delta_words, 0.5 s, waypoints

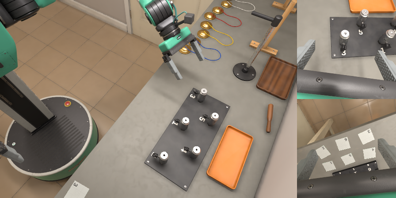R -337 454 75, 0 100 0, 70 0 72, 110. L 141 549 458, 53 65 -55, -72 0 -70, 110. Camera 694, 0 86 51, 100 1 0

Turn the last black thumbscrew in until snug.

done
